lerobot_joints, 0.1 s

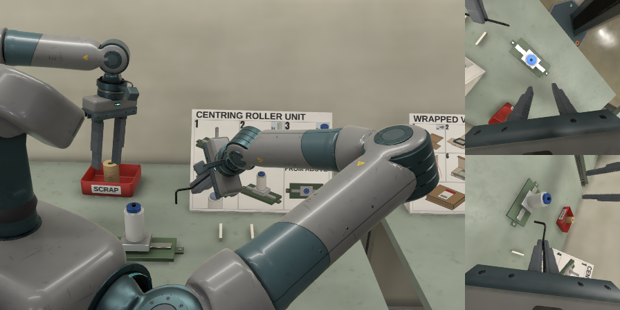R joints 111 27 -111 111 -95 29 -55, 615 79 1010, 29 66 -69, 42 56 71, 4. L joints 128 45 -117 105 -61 92 -46, 531 288 1060, -14 6 -99, -98 15 15, 50. Torso joints 632. Base. Camera -300 -517 1625, 79 43 -43, 49 -87 3
{"right_j1.pos": 111.4, "right_j2.pos": 26.8, "right_j3.pos": -111.2, "right_j4.pos": 111.4, "right_j5.pos": -94.8, "right_j6.pos": 28.7, "right_j7.pos": -55.4, "right_grip.pos": 3, "left_j1.pos": 128.0, "left_j2.pos": 45.0, "left_j3.pos": -117.4, "left_j4.pos": 105.3, "left_j5.pos": -60.6, "left_j6.pos": 92.1, "left_j7.pos": -46.0, "left_grip.pos": 39, "t1.pos": 632.3, "forward.pos": 0.0, "left.pos": 0.0, "turn_left.pos": 0.0}

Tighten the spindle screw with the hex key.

{"right_j1.pos": 107.1, "right_j2.pos": 21.3, "right_j3.pos": -108.5, "right_j4.pos": 110.2, "right_j5.pos": -106.3, "right_j6.pos": 23.9, "right_j7.pos": -50.4, "right_grip.pos": 0, "left_j1.pos": 132.5, "left_j2.pos": 59.3, "left_j3.pos": -120.3, "left_j4.pos": 116.1, "left_j5.pos": -70.7, "left_j6.pos": 77.6, "left_j7.pos": -16.7, "left_grip.pos": 39, "t1.pos": 633.1, "forward.pos": 0.0, "left.pos": 0.0, "turn_left.pos": 0.0}
